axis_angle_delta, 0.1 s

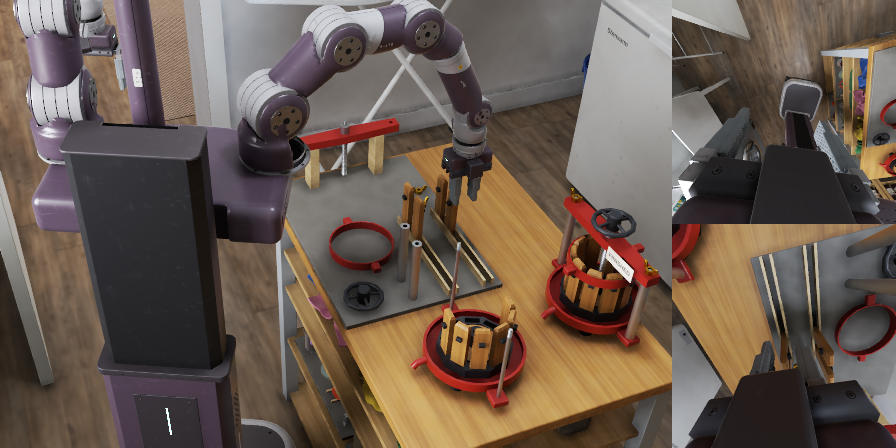R 294 -563 172, 0 -1 -100, -42 91 -1, 32. L 347 225 386, 0 0 -100, 0 -100 0, 94. Base. Camera -1302 -405 1408, 77 6 -64, 8 -100 1

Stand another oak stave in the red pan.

right position: 4.6 1.3 -0.4; rotation: 0.34 -0.59 0.73 0.7
left position: 0.0 0.0 0.0; rotation: -0.95 -0.30 0.04 0.1
base: 0.0 0.0 0.0
